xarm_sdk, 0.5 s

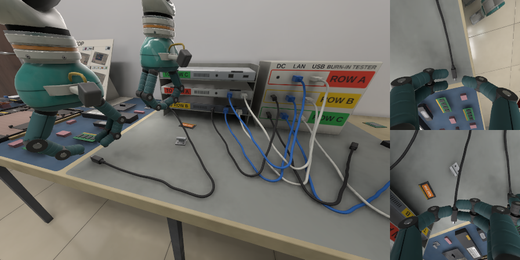R 514 78 80, 4 6 -100, -77 64 1, 5, tips 0 -13 129, 12 9 130, -12 10 131. L 394 194 41, 4 6 -100, -83 56 0, 22, tips 0 20 129, 12 -19 131, -12 -19 131. Base. Head 0 29. Camera 193 0 190, 88 0 -48, 0 -100 0
right.set_servo_cartesian([514.0, 78.1, 80.3, 179.6, 4.1, -129.6])
right.set_gripper_position(33)
right.move_thumb(0.0, -12.5, 129.2)
right.move_index(11.5, 9.3, 129.5)
right.move_middle(-11.5, 9.7, 130.7)
left.set_servo_cartesian([394.2, 193.9, 41.4, -180.0, 4.0, -124.3])
left.set_gripper_position(149)
left.move_thumb(0.0, 20.2, 129.4)
left.move_index(11.5, -18.8, 130.8)
left.move_middle(-11.5, -19.1, 130.7)
base.move(0.0, 0.0, 0.0)
head.move(-0.1, 28.6)

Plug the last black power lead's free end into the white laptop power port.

right.set_servo_cartesian([514.1, 78.2, 80.2, 179.5, 4.1, -129.6])
right.set_gripper_position(0)
right.move_thumb(0.0, -3.1, 123.5)
right.move_index(11.5, 3.6, 126.4)
right.move_middle(-11.5, 1.1, 125.9)
left.set_servo_cartesian([397.6, 194.3, 9.1, -179.8, 4.0, -123.1])
left.set_gripper_position(150)
left.move_thumb(0.0, 20.3, 129.3)
left.move_index(11.5, -19.1, 130.9)
left.move_middle(-11.5, -19.2, 130.9)
base.move(0.0, 0.1, 0.0)
head.move(0.1, 28.7)
